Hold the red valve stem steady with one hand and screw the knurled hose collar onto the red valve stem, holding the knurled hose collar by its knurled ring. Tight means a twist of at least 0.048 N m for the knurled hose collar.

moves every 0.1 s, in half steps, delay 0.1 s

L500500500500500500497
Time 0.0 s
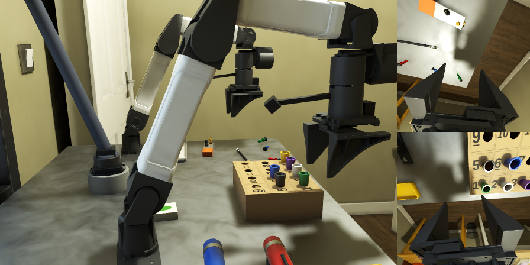C514 R550564410498600501481499598075 L523566554499600499481501598075

L507502494500506498500
L517504484497514495486
L537502463495532487500
L561498433491554479486
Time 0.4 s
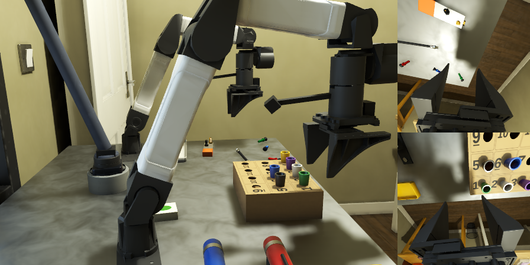C514 R550564410498600501481499598075 L525566552502600497490503599061

L577496405490572472500
L583496387489582468489
L579498378488584466500
L576498374488582466494
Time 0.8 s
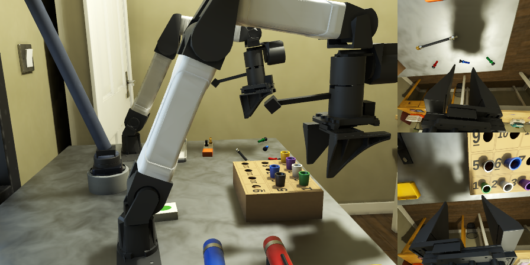C514 R551564410498600501481499598075 L539565532518597485542506590036

L560514384492570473500
L545540400494554481500
L534566423495532489500
L525586447499514494500
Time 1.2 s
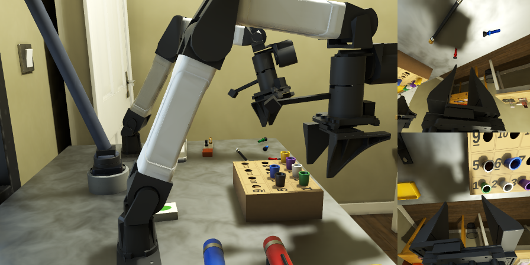C514 R550564410498600501481499598075 L549570513525593473572500569030

L513584466500504502500
L503566479501500504500
L499542488
hold
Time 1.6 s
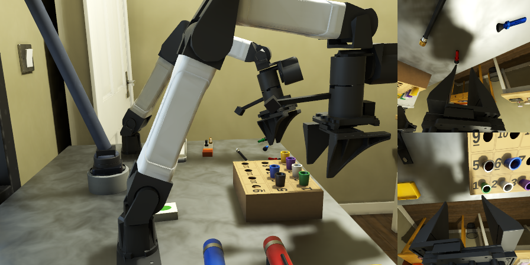C514 R550564410498600501481499598075 L551580508526593472573500568030

hold
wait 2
L493512495502498502500
L488510492502496500496
L479520486502492500500
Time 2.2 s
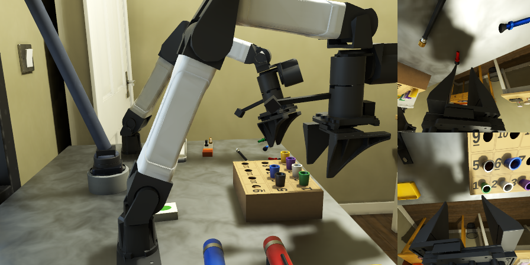C514 R550564410498600501481499598075 L550581508526593473573500569026

L474528483502490498500
L480528486502492498500
L492526494502496498500
L500520498
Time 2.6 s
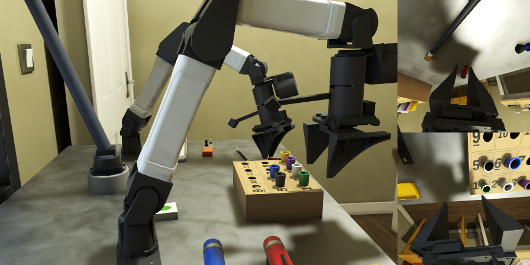C514 R550564410498600501481499598075 L546589506525594475569501572026

L500520500
L498520500
L498522500
hold
hold
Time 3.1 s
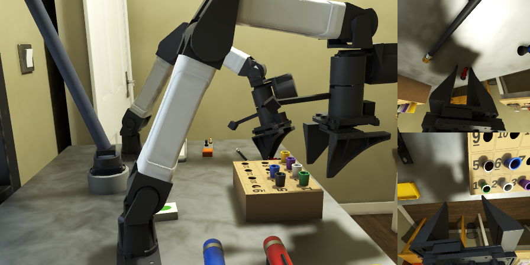C514 R550564410498600501481499598075 L546590505526593475569501572026

hold
L498514500
L496504499500500502481
L496504499
hold
L502504500502500500497
hold
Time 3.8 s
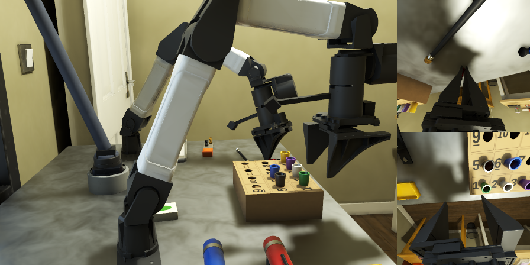C514 R550564410498600501481499598075 L545590505524593474570502572007

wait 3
R499502513506504501500 L500486500
R495502532515508501489 L500468500
R489496568531516503500 L502438500502500498500
R480488605547524508489 L506410499
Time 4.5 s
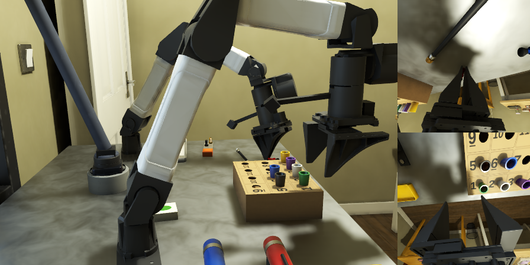C514 R550565414497600507485493599064 L544588506523594475569503572006

R474476633560528513500 L507384496
R472462640566530518489 L504372491500500492500
R472444640569528526500 L488374476505502487500
R471426636569524532489 L470384456513502483500
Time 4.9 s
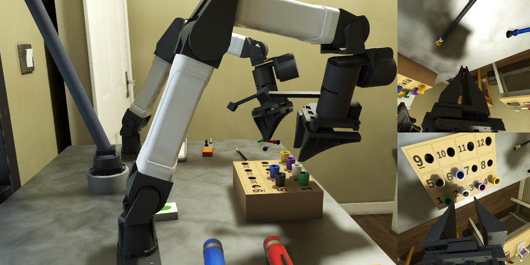C514 R545561439491588546507454589042 L545570505524594475570501572006

R466414622568520538500 L446400434517504476500
R460410605563514541497 L431412421519504467500
R459426581547508535500 L421422423516502462500
R463446562531504522500 L425434431513500464500
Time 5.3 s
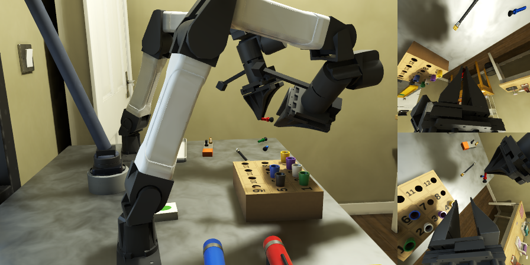C514 R539546461479556580534427560028 L534553491539591484571482568006

R472472539 L452454441508500474500
R482488522 L480472447507500484500
R490494510502500498500 L501482461504500491500
R493494506 L512486473
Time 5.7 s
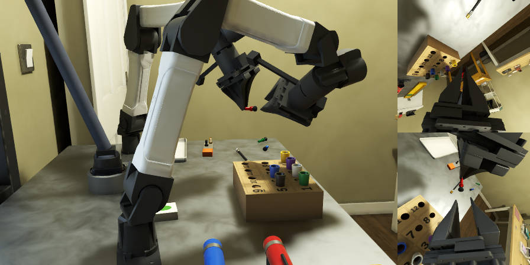C514 R535542468477547585539425553028 L525546480551585489568468566006

L509496486
hold
L502504498
hold
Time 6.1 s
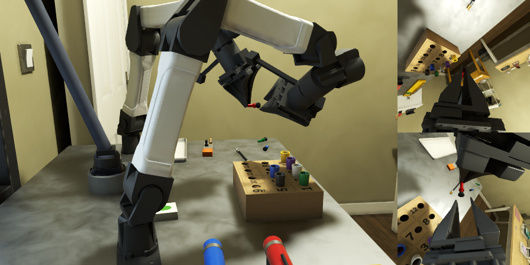C514 R535542468476547585540425553028 L527544477553584488567467566006

hold
R493494504502506498500
R489496505503512497497 L502504498502498500500
R484498510505518497500
R481498515505520497500
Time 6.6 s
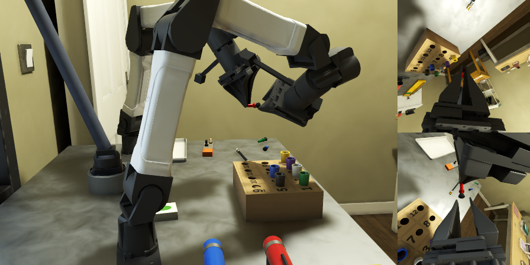C514 R534543469482546587543424549025 L527544477553584489567467566006

R480498519505516497500
R482498520
R487498517
R492500510
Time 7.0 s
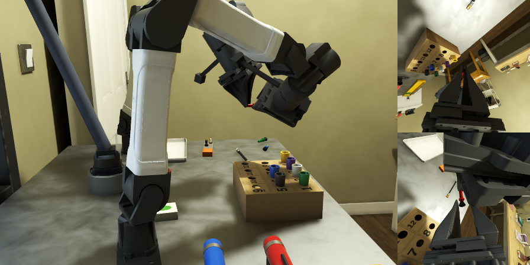C514 R531543473488544589546423544025 L527544477553584489567467566006

hold
hold
hold
R496496501500500498475
hold
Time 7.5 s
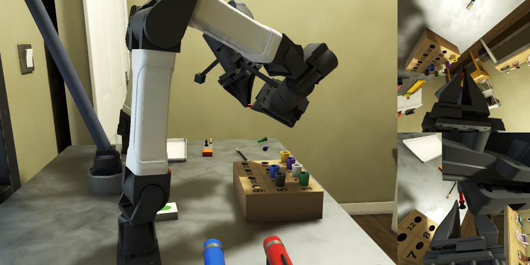C514 R531543473488544589546423544024 L527544477553584489567467566006

hold
hold
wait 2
L499506496500500502518
hold
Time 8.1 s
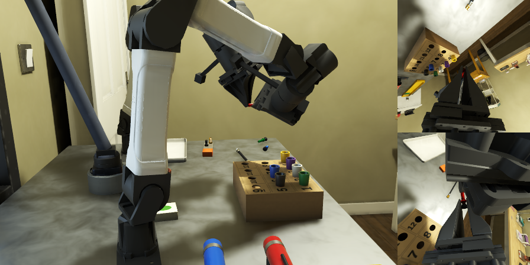C514 R531543473488544589547423544012 L527544478554584489567466566009

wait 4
L494498501500500500500
L490492508
R497498503500498500500 L477492526500504502500
R495500505500494500500 L466496540502512508500
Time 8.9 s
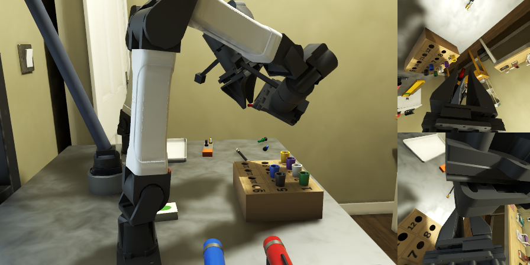C514 R531543473488544589547423544012 L527544478553584489567466566024

R495500505498484500500 L473520543502526518500
R500498508498476502500 L494548538500540529504
R502498508498478502500 L508568537494556536500
R497498507498484502500 L516572533486566538500
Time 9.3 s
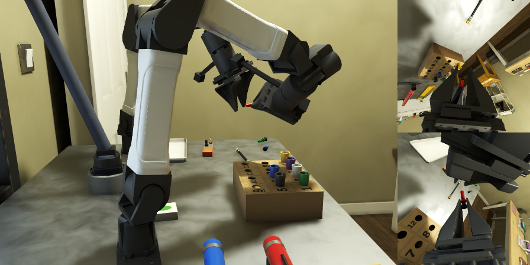C514 R530543474479546587542424550012 L523550486538591481583476550028

L518578527478564531500
L517580521473556527500
L513584524477538517500
L514588526486522511500
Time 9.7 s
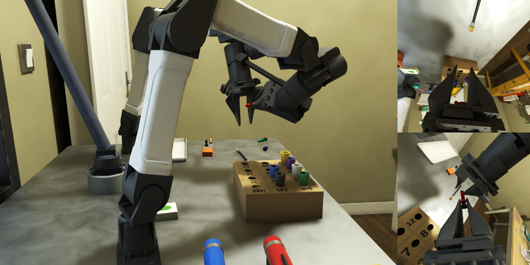C514 R530543474476547585540425552012 L528562490509590457599497514028

L512594526494510508500
L515592523
L510572516
L504544509498500502500
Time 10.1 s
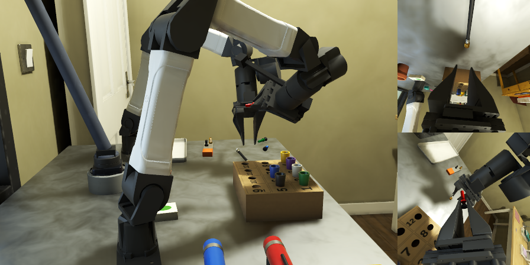C514 R530543474476547585540425552012 L531578495504588454600500508028

hold
hold
hold
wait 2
L495516507498492500500
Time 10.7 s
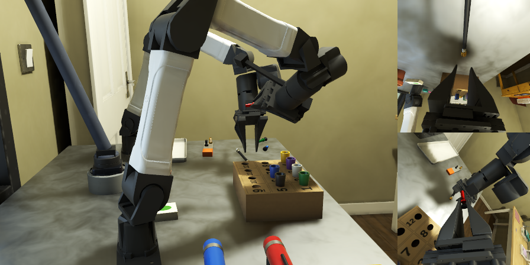C514 R530543474476547585540425552012 L531580496504588453600499508028

L496518511500482500497
L493524514500480500500
L496524511500480498500
L496530509500486498500
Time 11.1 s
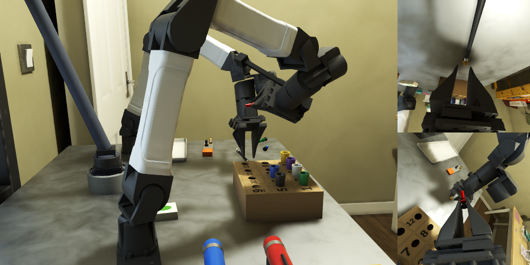C514 R530543474476547585540425552012 L529587497507589454598502519025

L499532506502494500500
L501524506
L502520508
hold
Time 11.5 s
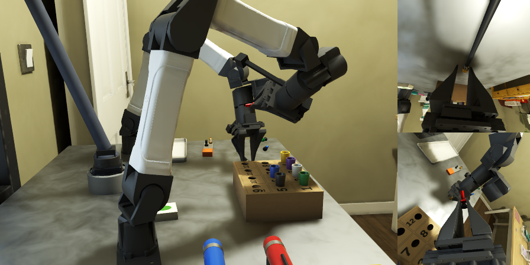C514 R530543474476547585540425552012 L530589497509588454598500521025

L496520509
hold
hold
hold
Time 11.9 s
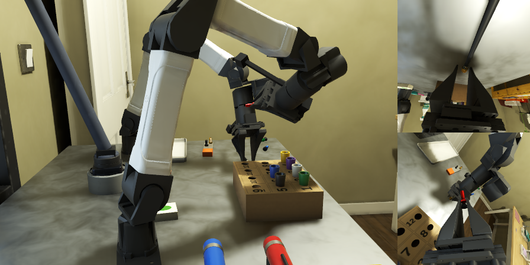C514 R530543474476547585540425552012 L530589497509588454598500521025

hold
hold
hold
L495518507
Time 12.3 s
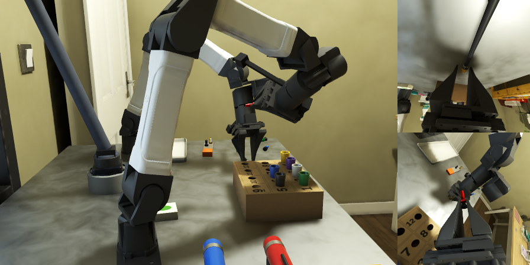C514 R530543474476547585540425552012 L530589497509588454598500521025

L497510505500498502500
L497504503500500500483
L496502501
hold
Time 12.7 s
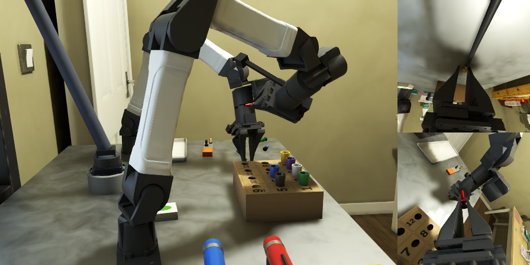C514 R530543474476547585540425552012 L529589497509588454598501520011

hold
hold
L500502502500498500496
L500502502500498500504
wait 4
L500490500500500498500
L500472498
L502440500
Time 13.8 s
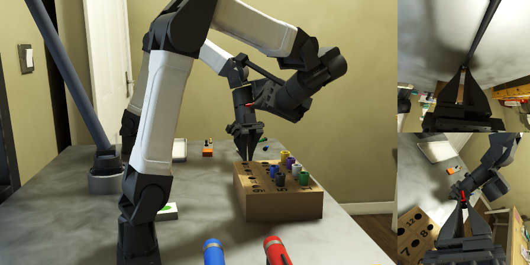C514 R530543474476547585540425552012 L528589497508588454598502520011

L507402496
L509376494497498495500
L502370491493494497500
L489392488486488511500
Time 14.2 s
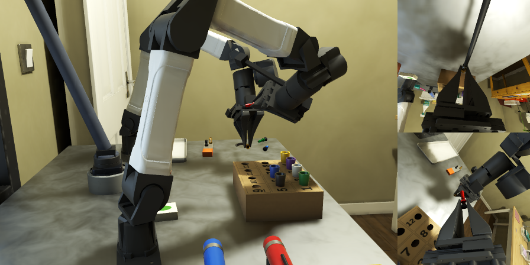C514 R530543474476546585540425552012 L529571497508588453598503522011

L476420483477482528500
L464440477468474540500
L462454476462466550500
L462452476457464557500
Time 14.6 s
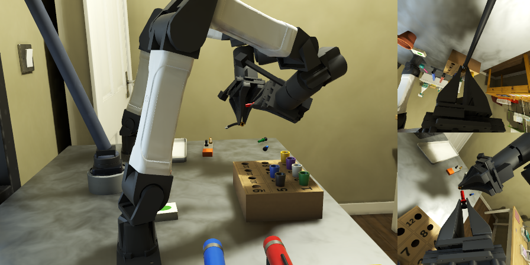C514 R530543474476546585540425552012 L522558492497578438589530534011

L468444474456464561500
L480442474461468554500
L493450471469474544500
L510468463479484525500
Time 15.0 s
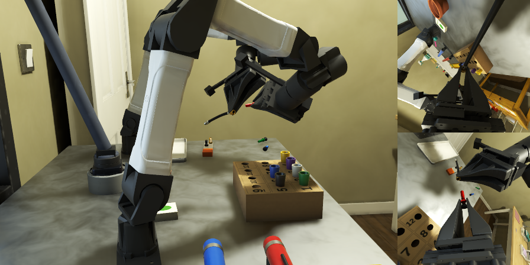C514 R530543474476546585540425552012 L517548487488557419564567538011

L522486460488494511500
L524496472495498503500
L516500480
L510500488498500500500
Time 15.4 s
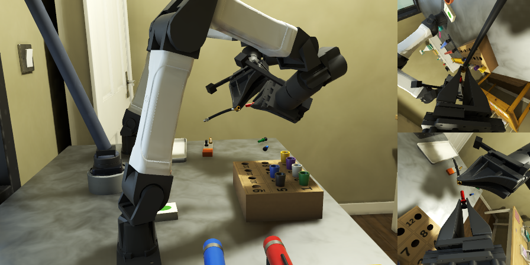C514 R530543474476546585539425552012 L520546483488554416560571537011

hold
hold
L504500491
hold
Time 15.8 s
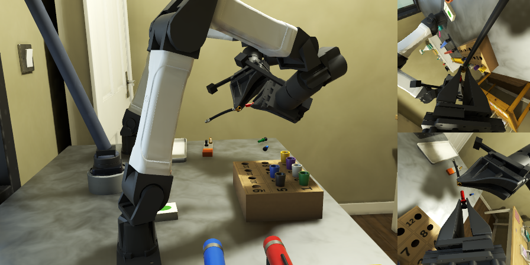C514 R530543474476546585539425552012 L521546482489554416560571537011

hold
hold
L508500492500498500500
L512498491502496502500
L516496490502494502500
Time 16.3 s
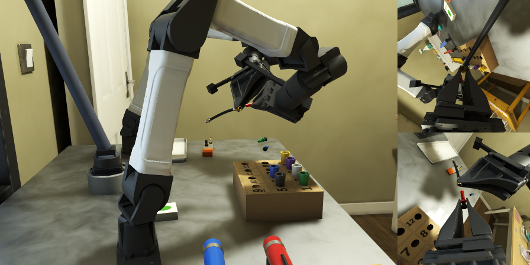C514 R530543474476546585539425552012 L521546482489554416559571538011

L518492488502494502500
L516494488
L514498491
L509502494
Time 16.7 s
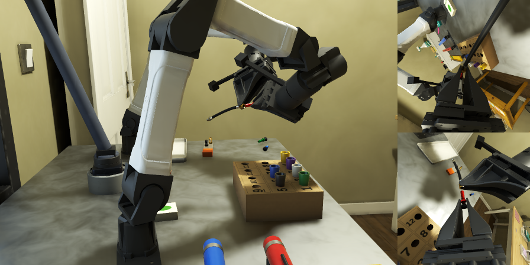C514 R530543474476546585539425552012 L523544480491554416558571540011

hold
hold
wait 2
L501502494503500503500
L498500492503500505500
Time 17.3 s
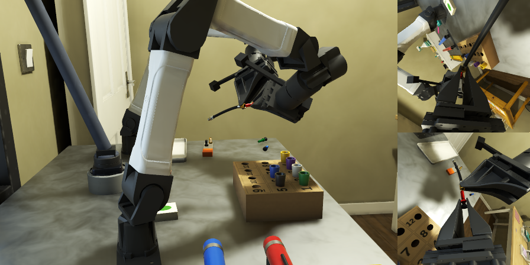C514 R530543474476546585539425552012 L524544480491554416558571540011

hold
hold
hold
hold
